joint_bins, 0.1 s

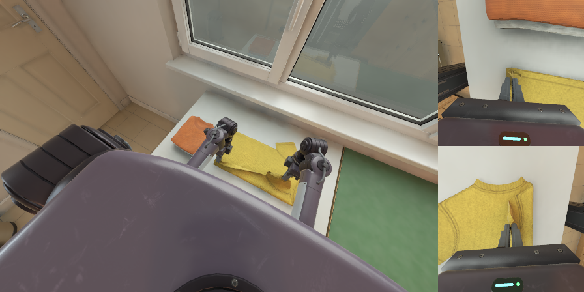R joints 7 -9 -2 88 -18 -113 -68, 427 -142 72, -28 0 -96, -96 2 28, 4. L joints -4 -4 -4 96 -7 -113 -80, 361 176 44, -34 0 -94, 94 -1 -34, 4. Torso joints 805. Base. Camera 111 32 737, 41 23 -88, 49 -87 0

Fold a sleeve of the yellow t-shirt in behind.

134 128 130 116 129 129 127 0 131 128 129 123 128 126 127 0 128 128 128 128
